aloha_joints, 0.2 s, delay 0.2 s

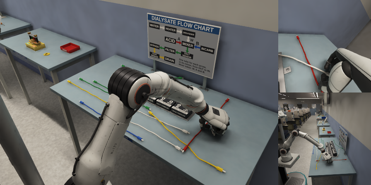R joints -12 31 99 -60 32 89, 756 90 7, 13 16 -98, 78 -63 0, 9, tips 25 45 154, 25 89 156, 9 62 105, -14 57 94, -31 55 84. Torso joints 455. Base. Camera 14 -415 836, 43 69 -57, 83 -56 -5
[-0.209, 0.538, 1.720, -1.050, 0.554, 1.558, 0.07, 0.025, 0.045, 0.154, 0.025, 0.089, 0.156, 0.009, 0.062, 0.105, -0.014, 0.057, 0.094, -0.031, 0.055, 0.084, 0.455, 0.000, 0.000, 0.000]

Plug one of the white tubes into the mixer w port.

[-0.250, 0.458, 1.735, -1.092, 0.820, 1.688, 0.07, 0.025, 0.045, 0.154, 0.025, 0.088, 0.156, 0.009, 0.062, 0.106, -0.015, 0.057, 0.094, -0.030, 0.055, 0.084, 0.455, 0.000, 0.000, 0.000]
